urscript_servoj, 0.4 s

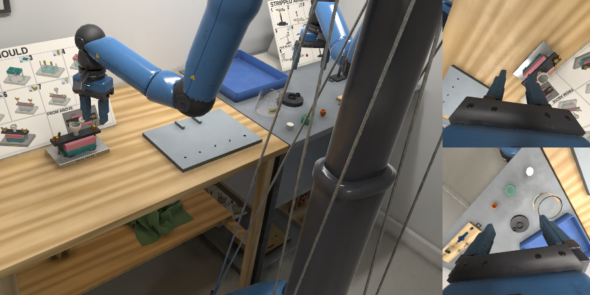R joints 15 12 99 0 -111 2, 485 -325 198, 0 0 -100, 30 96 0, 94. L joints 32 9 95 0 -104 -79, 430 432 158, 0 0 -100, 73 68 0, 42. Torso joints 845. Base. Camera -693 681 844, 71 -42 -56, -45 -89 10
servoj([0.2647, 0.2063, 1.7319, 0.0042, -1.9396, 0.0373]) # right
rq_move(0) # right
servoj([0.5530, 0.1622, 1.6623, -0.0004, -1.8235, -1.3728]) # left
rq_move(140) # left
set_torso([0.845])
set_base([0.000, 0.000, 0.0000])

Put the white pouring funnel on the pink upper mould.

servoj([0.5542, 0.0413, 1.8060, -0.0002, -1.8528, -1.3741]) # left
set_base([0.000, 0.000, 0.0002])
